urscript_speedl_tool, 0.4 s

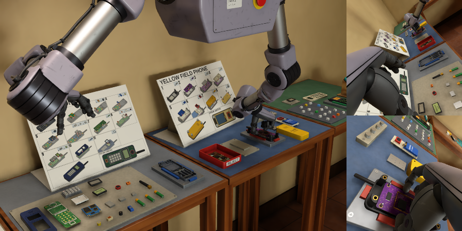R 358 747 1683, -1 100 1, 86 0 52, 26, tips 15 19 108, 23 74 110, 5 45 65, -12 42 58, -27 39 52. L -307 474 1188, 14 98 11, -64 17 -75, 96, tips 15 12 123, 26 -105 124, 5 -106 125, -16 -106 122, -40 -102 103. Base. Camera 767, -1 36 93, 100 3 0

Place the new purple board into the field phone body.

speedl(in_tool([-0.001, 0.000, 0.006, 0.00, 0.00, 0.00]), a=5) # right
rq_move(227) # right
set_thumb([-0.002, -0.003, -0.001]) # right
set_index([0.000, 0.000, 0.000]) # right
set_middle([0.000, -0.001, 0.004]) # right
set_ring([0.000, 0.000, 0.000]) # right
set_little([0.000, 0.000, 0.000]) # right
speedl(in_tool([0.000, 0.000, 0.000, 0.00, 0.00, 0.00]), a=5) # left
rq_move(0) # left
set_thumb([0.000, 0.000, 0.000]) # left
set_index([0.000, 0.000, 0.000]) # left
set_middle([0.000, 0.000, 0.000]) # left
set_ring([0.000, 0.000, 0.000]) # left
set_little([0.000, 0.000, 0.000]) # left
set_base([0.000, 0.000, 0.000])
